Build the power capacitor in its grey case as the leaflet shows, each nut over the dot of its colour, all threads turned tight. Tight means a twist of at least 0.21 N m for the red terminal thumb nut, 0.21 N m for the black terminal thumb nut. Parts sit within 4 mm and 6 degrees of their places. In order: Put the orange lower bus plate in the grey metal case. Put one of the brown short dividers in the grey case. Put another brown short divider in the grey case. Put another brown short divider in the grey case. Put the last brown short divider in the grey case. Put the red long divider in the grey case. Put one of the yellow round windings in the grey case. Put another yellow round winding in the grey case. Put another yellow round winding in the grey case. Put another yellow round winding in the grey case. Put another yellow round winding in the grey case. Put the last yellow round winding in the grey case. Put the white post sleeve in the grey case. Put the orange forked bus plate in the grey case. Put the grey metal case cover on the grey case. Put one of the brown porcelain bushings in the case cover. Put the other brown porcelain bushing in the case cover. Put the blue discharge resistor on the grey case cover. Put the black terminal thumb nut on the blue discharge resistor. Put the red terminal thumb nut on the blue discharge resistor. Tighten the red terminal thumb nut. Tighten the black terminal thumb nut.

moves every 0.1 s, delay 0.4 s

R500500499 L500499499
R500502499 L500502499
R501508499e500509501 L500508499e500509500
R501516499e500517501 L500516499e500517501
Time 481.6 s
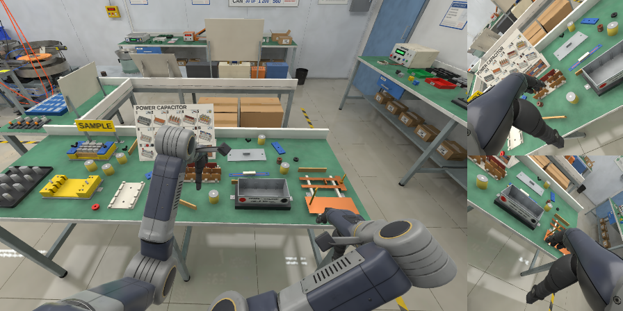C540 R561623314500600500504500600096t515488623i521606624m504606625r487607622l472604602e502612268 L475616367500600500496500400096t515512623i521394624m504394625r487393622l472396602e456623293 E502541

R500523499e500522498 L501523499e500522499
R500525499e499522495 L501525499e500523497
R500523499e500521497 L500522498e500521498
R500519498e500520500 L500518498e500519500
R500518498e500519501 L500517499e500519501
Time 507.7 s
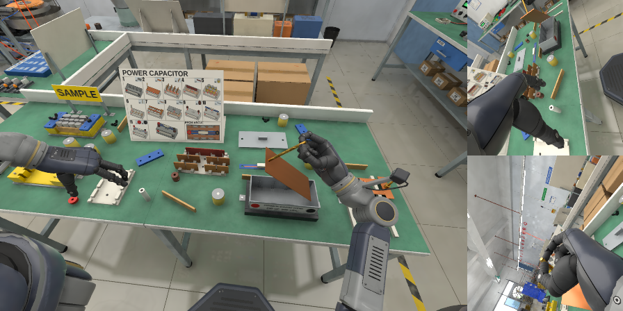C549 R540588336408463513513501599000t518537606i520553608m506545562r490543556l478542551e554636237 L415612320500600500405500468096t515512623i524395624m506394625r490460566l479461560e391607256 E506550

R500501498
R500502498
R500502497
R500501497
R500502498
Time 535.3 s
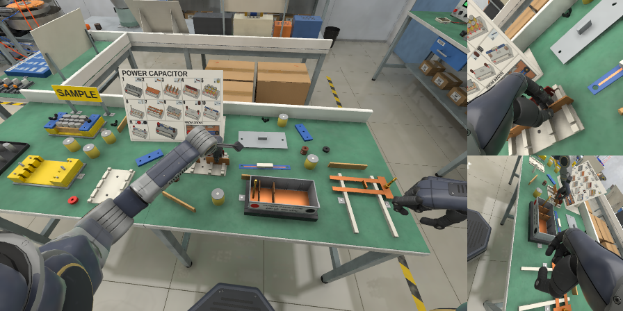C549 R603612299500600500414500552012t517527606i517566608m506544574r490540566l478540559e616600225 L485651377499600500489500401000t515462625i524448626m507447626r490460566l479461559e426616298 E506550

Lt502480492r500500497l501500498
L499497499l500500498
L499484499m497510495r500500497l500500498
L500469498
L506459495500501500500t502479491r500499497l500499498e499484517
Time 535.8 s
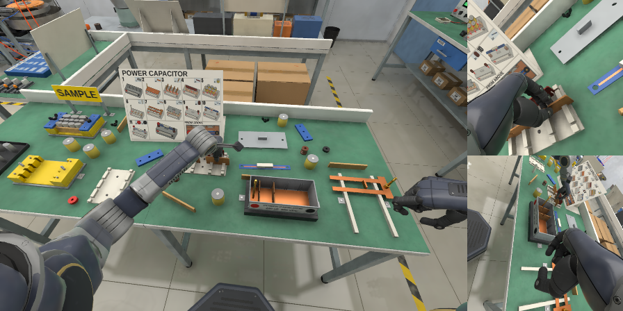C549 R603612299500600500414500552012t517527606i517566608m506544574r490540566l478540559e616600225 L485651377499600500489500401000t515460624i524448625m508448625r490460562l479460555e426616298 E506550

L514457489499505499500e500482519
L523465483500516499500
L531477478501527499500r499499498l500499499
L538487473501533499500
L543493470500534499500
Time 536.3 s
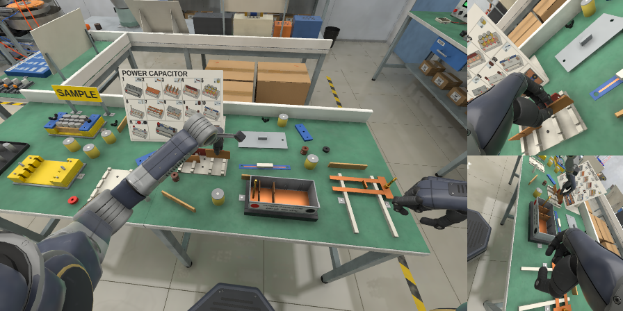C549 R603612299500600500414500552012t517527606i517566608m506544574r490540566l478540559e616600225 L489635374500600500486500401000t514460624i524448625m505448625r490459558l479460553e425611304 E506550

L545495468500533499500r500498499l500499499e508494509
L545495468501533498500e510492511
L545495469501533498500
L545496469500533498500
L544495468500533498500
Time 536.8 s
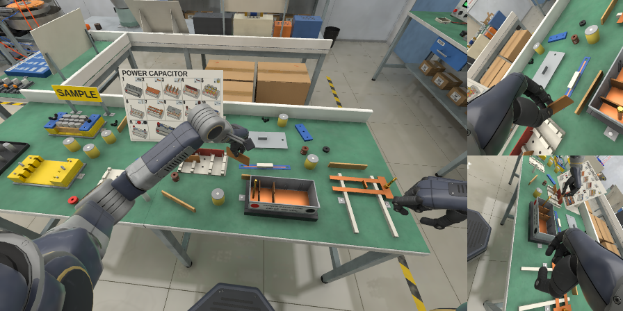C549 R603612299500600500414500552012t517527606i517566608m506544574r490540566l478540559e616600225 L510628360501600501433501425000t514460624i524448625m505448625r490458556l478458551e428608308 E506550

L544495469501533498500
L542498470501533498500
L538502473500531499500
L525511482500520499500e521495504
L511518491
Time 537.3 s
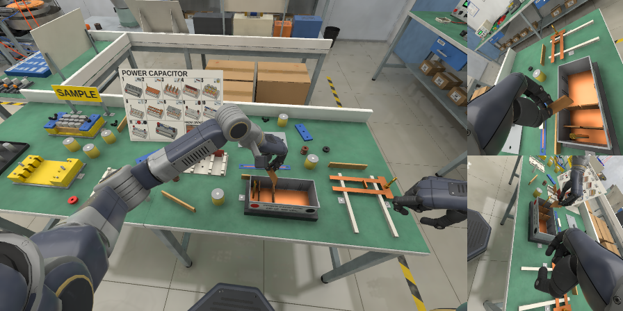C549 R603612299500600500414500552012t517527606i517566608m506544574r490540566l478540559e616600225 L535625343504600501402504480000t514460624i524448625m505448625r490457556l478458551e439603315 E506550

L502514497500501499500
hold
hold
L499499499
hold
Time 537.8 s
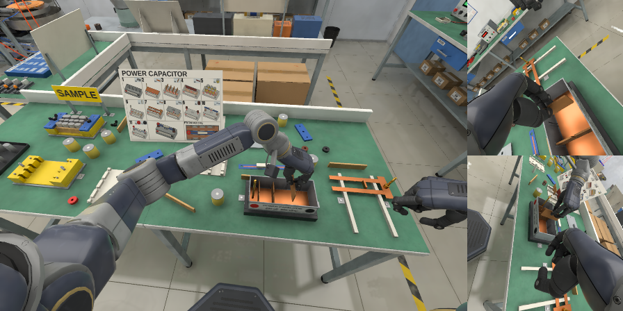C549 R603612299500600500414500552012t517527606i517566608m506544574r490540566l478540559e616600225 L547631335505600499401505511000t514460624i524448625m505448625r490457556l478458551e448602316 E506550

L499501499501500501500
L499503500502500502500
L500506500
L500509499
L499511498
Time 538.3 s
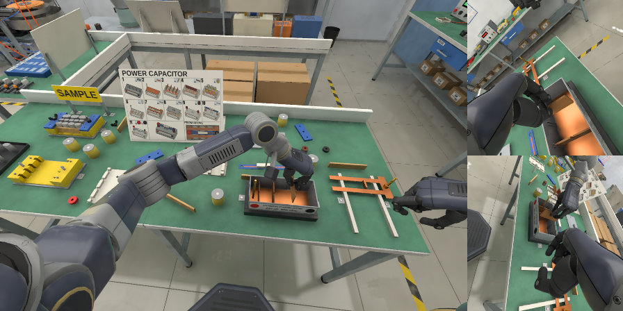C549 R603612299500600500414500552012t517527606i517566608m506544574r490540566l478540559e616600225 L547631335505600500401505510000t514460624i524448625m505448625r490457556l478458551e448602316 E506550

L498512499
L498513499
L499512499
L499506499
hold
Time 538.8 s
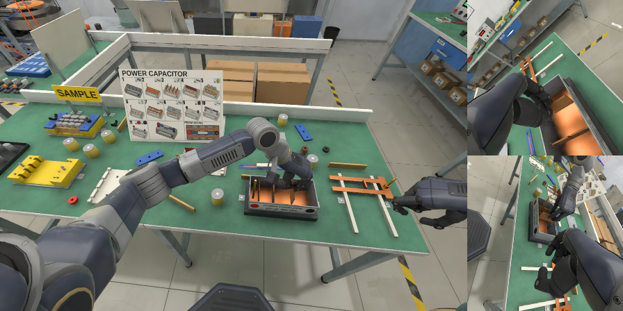C549 R603612299500600500414500552012t517527606i517566608m506544574r490540566l478540559e616600225 L548636335504600501401503511000t514460624i524448625m505448625r490457556l478458551e449603315 E506550

hold
L499509499t502480491i497512495
L499519499
L499522499
L499520499
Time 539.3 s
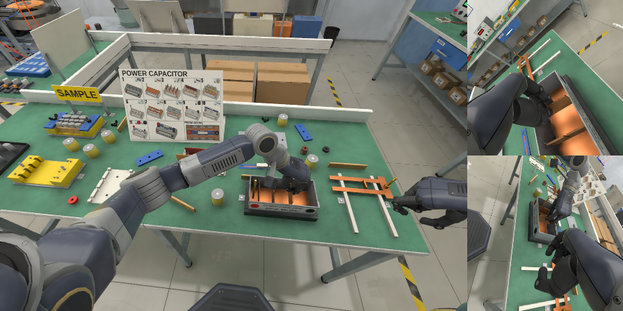C549 R603612299500600500414500552012t517527606i517566608m506544574r490540566l478540559e616600225 L548640335504600501401503511000t514460624i524448625m505448625r490457556l478458551e449605314 E506550

L499512500
hold
hold
L499499499t501484494i498508496m500508496
L499498499t500495499i499503499m500503499
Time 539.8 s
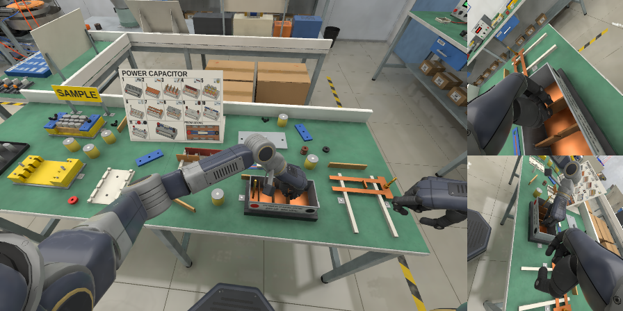C549 R603612299500600500414500552012t517527606i517566608m506544574r490540566l478540559e616600225 L548650335503600501401503510000t514461624i524449625m505448625r490457556l478458551e449609311 E506550

L499497499t500501500i500499500m500499500
L499495499t500502500i500498500m500498500e499496504
L499484499t500503500i500497500m500496500e499492507
L498472500500499500500t500504500i500496500m500496500e499489508
L493462507500496500500t501509500i500489500m500490500r500502504l500502503e496486510
L485462515500492500500t501506500m501491500l500501503e491486510
L474476528499485500500r500502507l501502506
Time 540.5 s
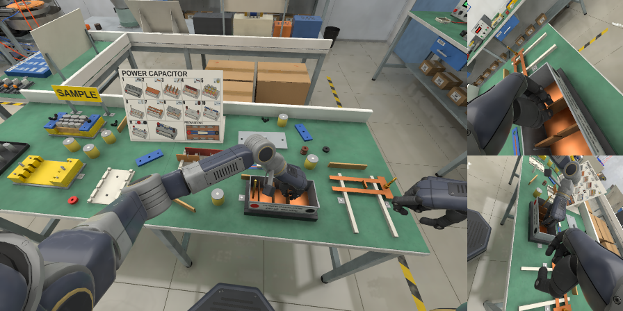C549 R603612299500600500414500552012t517527606i517566608m506544574r490540566l478540559e616600225 L548649335503600501401503510001t514463624i524447625m505447625r490457556l478458551e449608312 E506550

L465494539499479500500m501497500r500500504l501501502
L461503543499477500500m501499500r500500502l501502504
L460503544500476501500r500500502
L459503542500475501500l500500503e481500495
L457503538500475500500r500500502l500500502e480500494
